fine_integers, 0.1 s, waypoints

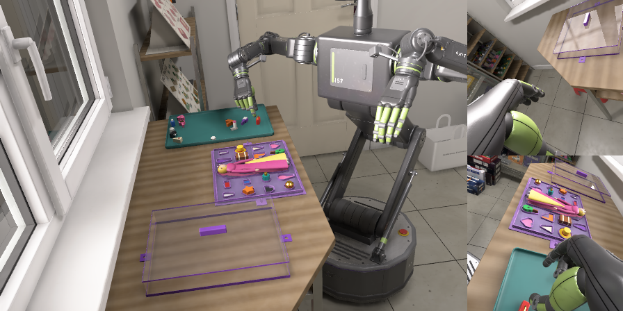R 242 -337 79, -13 24 -96, 85 53 1, 29, tips 15 17 124, 15 77 125, 6 44 74, -10 41 66, -22 39 60. L 453 287 242, 0 0 -100, -100 0 0, 96, tips 15 12 123, 21 -106 124, 4 -106 125, -13 -107 122, -28 -104 102. Base. Camera 1428 668 762, -62 -61 -49, -65 75 -11
24237,-33668,7944,-14104,-25330,-2095,2881,1478,1654,12448,1521,7702,12526,606,4368,7418,-1030,4069,6562,-2157,3947,5984,45257,28744,24238,22197,-22227,-21,9600,1506,1197,12309,2109,-10565,12424,399,-10619,12530,-1253,-10689,12154,-2814,-10437,10222,0,0,0

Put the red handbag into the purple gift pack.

20685,-35673,6944,-14304,-24857,-2230,2857,1470,1642,12446,1484,7609,12516,605,4369,7429,-1037,4118,6505,-2090,3912,5949,45257,28744,24238,22201,-22214,-24,9600,1505,1197,12309,2109,-10565,12424,399,-10619,12530,-1253,-10689,12154,-2814,-10437,10222,1,-1,0
